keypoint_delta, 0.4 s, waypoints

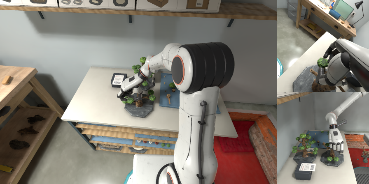R -50 659 490, 1 99 -12, -100 0 -5, 26, tips 24 33 155, 23 100 156, 9 62 105, -14 57 91, -30 55 84. Base. Camera 786, 0 76 65, 100 0 0

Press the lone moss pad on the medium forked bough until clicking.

R500500500489500499511500500t500505500i501492500m500500500r500500502l500500500 B500500500
